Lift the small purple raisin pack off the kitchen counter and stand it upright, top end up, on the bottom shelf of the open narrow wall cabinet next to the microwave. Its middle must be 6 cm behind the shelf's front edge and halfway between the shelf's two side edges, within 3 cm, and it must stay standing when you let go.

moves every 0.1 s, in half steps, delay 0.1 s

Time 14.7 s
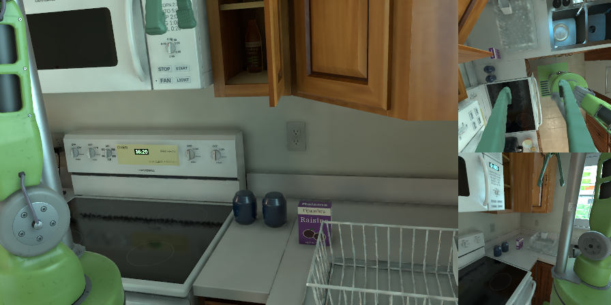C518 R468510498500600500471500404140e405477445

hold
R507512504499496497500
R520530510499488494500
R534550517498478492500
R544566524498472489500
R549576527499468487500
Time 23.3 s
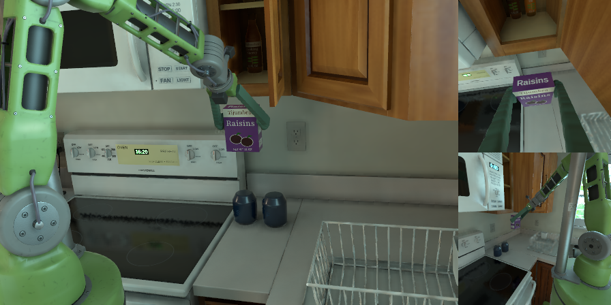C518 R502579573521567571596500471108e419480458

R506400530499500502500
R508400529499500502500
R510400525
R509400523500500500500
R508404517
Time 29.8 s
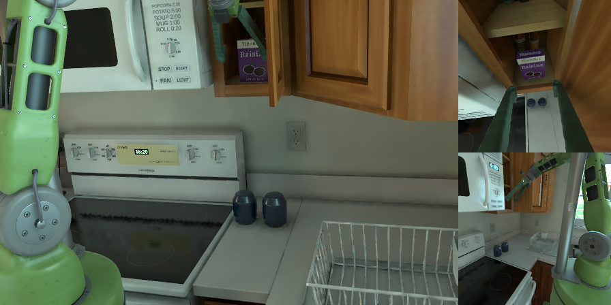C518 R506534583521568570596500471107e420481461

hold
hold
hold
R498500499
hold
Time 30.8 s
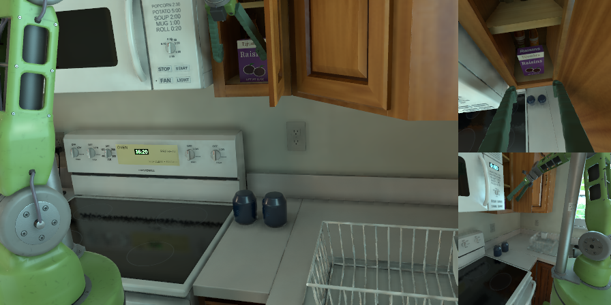C518 R505534580521569569596500471107e417480457

hold
hold
hold
hold
hold
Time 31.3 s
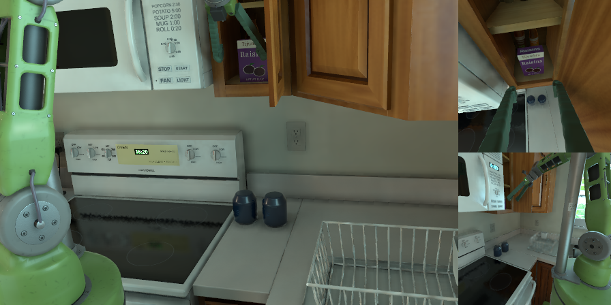C518 R505534580521569569596500471107e417480457

done
